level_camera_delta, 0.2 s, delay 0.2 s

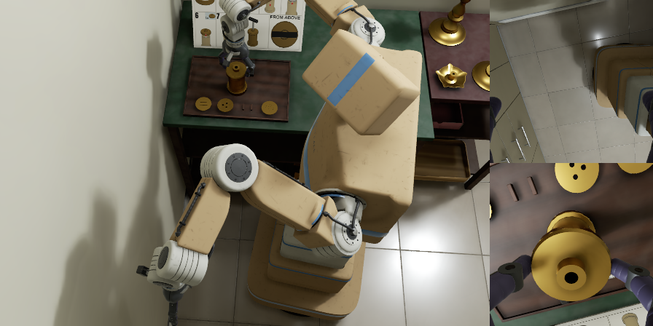R -41 1310 1010, 0 100 1, -91 0 42, 67, tips 0 -42 145, 0 41 147. L -160 1138 217, 0 100 0, 22 0 98, 126, tips 0 75 146, 0 -74 147. Base. Camera 1432, -1 90 44, 100 1 0

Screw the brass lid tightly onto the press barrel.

R500499501500500500515t500492500i500508500 L500500500 B500500500
